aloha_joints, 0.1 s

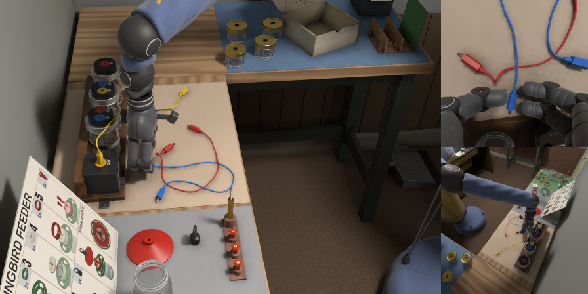R joints 83 30 -112 50 -66 11 56, 968 -413 21, 0 0 -100, 54 84 0, 18, tips 0 -20 158, 15 20 159, -15 21 159. Torso joints 835. Camera 1262 559 953, -34 -67 -66, -89 45 1
[1.451, 0.518, -1.957, 0.864, -1.156, 0.196, 0.978, 0.12, 0.000, -0.020, 0.158, 0.015, 0.020, 0.159, -0.015, 0.021, 0.159, 0.835]

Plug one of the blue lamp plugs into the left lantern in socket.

[1.435, 0.514, -1.955, 0.852, -1.138, 0.190, 0.971, 0.09, 0.000, -0.017, 0.157, 0.015, 0.016, 0.158, -0.015, 0.018, 0.158, 0.835]
